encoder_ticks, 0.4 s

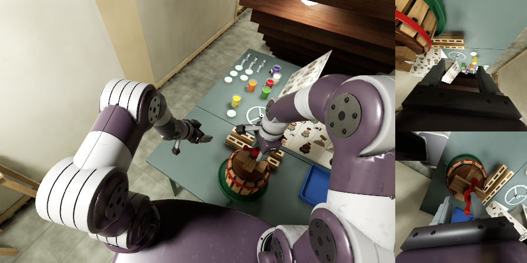R joints -10 4 30 111 0 35 81, 370 -137 373, 0 0 -100, 95 32 0, 44. L joints -3 1 70 89 -56 -29 25, 466 79 294, 52 -42 -74, 62 79 -1, 74. Torso joints 885. Base. Camera 13 14 969, 56 11 -82, 19 -98 0
1940,2092,2389,3312,2047,2444,2967,44,2013,2062,2850,3058,1413,1724,2336,74,885,0,0,2048

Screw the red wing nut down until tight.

1926,2048,2399,3364,2045,2433,2982,0,2013,2063,2849,3057,1413,1724,2337,74,885,0,0,2048
